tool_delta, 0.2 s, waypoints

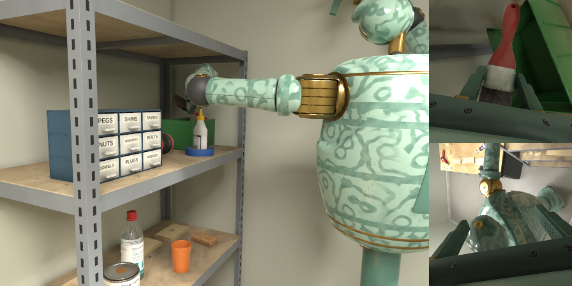R 384 -329 1036, -37 81 -45, 4 50 87, 110. L -105 20 1374, -34 55 76, 11 83 -55, 50. Camera 629, 0 13 99, 100 -2 0

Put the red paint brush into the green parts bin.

R499501500500501500500 L494508544471487506490
